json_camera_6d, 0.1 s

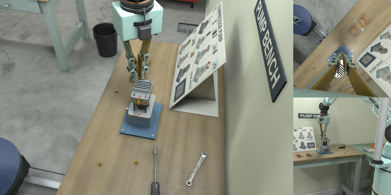R -30 -82 805, -2 68 74, 91 -29 29, 10. Base. Camera 725, 2 -68 -74
{"arm": {"position": [-0.030, -0.082, 0.805], "rotation": [-0.406, -0.678, 0.613, 0.914, -0.286, 0.289], "gripper": 0.010}, "base": [0.000, 0.000, 0.000]}

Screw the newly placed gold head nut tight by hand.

{"arm": {"position": [-0.027, -0.083, 0.806], "rotation": [-0.128, -0.731, 0.671, 0.991, -0.080, 0.102], "gripper": 0.007}, "base": [0.000, 0.000, 0.000]}
